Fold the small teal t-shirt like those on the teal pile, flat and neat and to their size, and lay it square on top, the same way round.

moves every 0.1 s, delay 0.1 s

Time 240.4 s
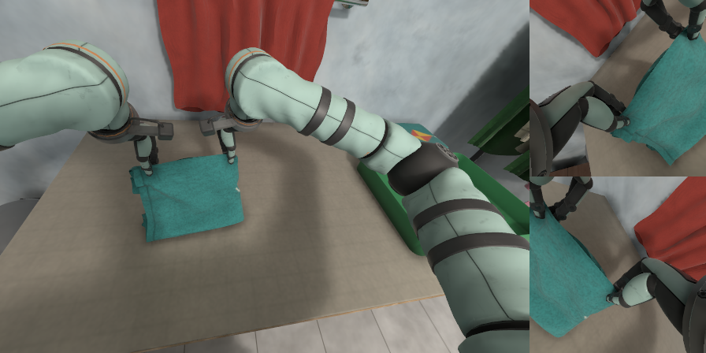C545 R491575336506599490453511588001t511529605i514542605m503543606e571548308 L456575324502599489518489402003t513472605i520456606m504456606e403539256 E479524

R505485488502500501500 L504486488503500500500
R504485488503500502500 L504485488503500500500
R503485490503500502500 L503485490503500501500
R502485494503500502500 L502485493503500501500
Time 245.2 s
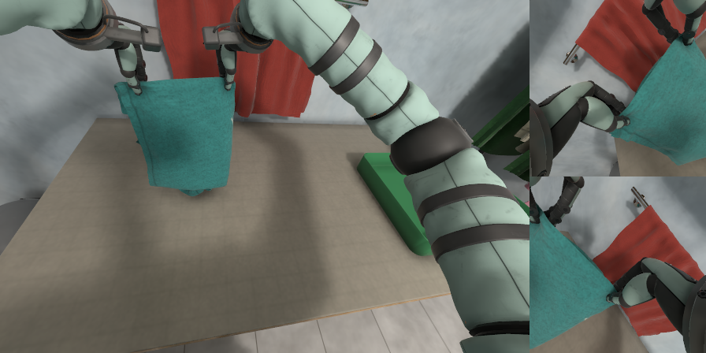C545 R487542356490598519454479586000t511529605i514542605m503543606e566538308 L452543342496598521518522404003t513471605i520456606m504455606e409529258 E479524

R498490515505500503500 L498490512505500501500
R498490515505500502500 L498490513505500501500
R498489515505500502500 L499489513506500501500
R498490515505500503500 L499489512506500501500
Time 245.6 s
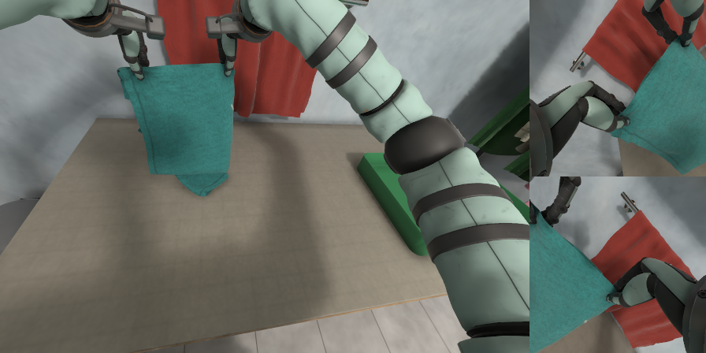C545 R486538364487596526455471584000t511529605i514542605m503543606e564538308 L451539349494596528517529406003t513471605i520456606m504455606e412529260 E479524

R498490514505500503500 L499490511505500501500
R498491514504500502500 L499491511505500501500
R498491513504501502500 L499490511505500500500
R498491512504501502500 L499491510505500500500
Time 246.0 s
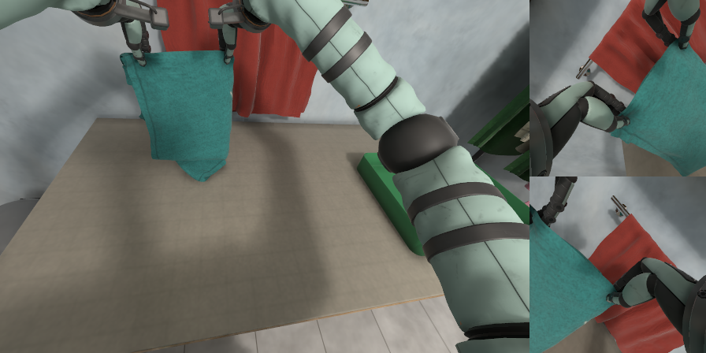C545 R485535371484594531456465583000t511529605i514542605m503543606e561538309 L451535355493593535517536408003t513471605i520456606m504455606e415528261 E479524

R499491511504500502500 L499492509504500501500
R499492510504500502500 L499492508504500501500
R499493509504500502500 L499493507504500501500
R499494507 L499494506503500501500
